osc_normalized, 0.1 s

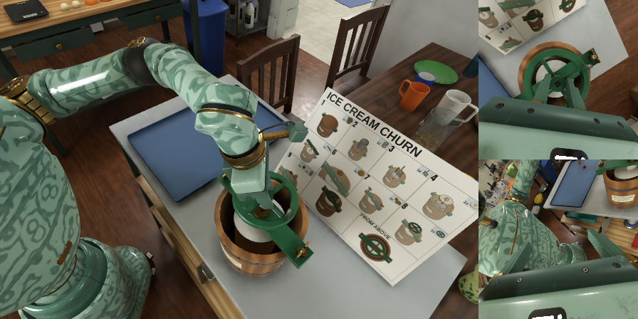R 355 -191 347, -15 82 -55, 93 -7 -37, 110. L 646 79 247, 37 0 -93, 2 -100 1, 29. Base. Camera 607 -191 686, -4 62 -78, 99 11 4

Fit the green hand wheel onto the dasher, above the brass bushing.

[0.000, 0.000, 0.000, 0.000, 0.000, 0.000, -1.00, -0.010, 0.002, -0.039, 0.000, 0.000, 0.000, 0.99, 0.000, 0.000, 0.000]
